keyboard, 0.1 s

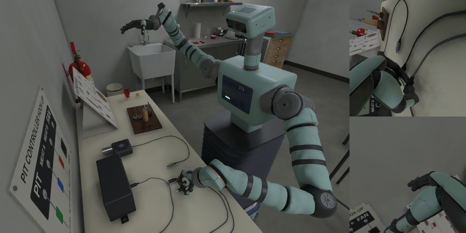R -187 126 865, -31 33 -89, -95 -7 30, 81, tips 13 -10 103, 18 89 104, 3 90 105. L 24 612 409, -41 89 -20, 44 0 -90, 1, tips 15 -28 90, 15 -48 91, 5 -36 56. Base. Camera 625, 0 56 83, 100 0 0

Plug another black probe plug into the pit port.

L> a12 r8 s2 x1 thumb 0 2 1 index 0 -1 1
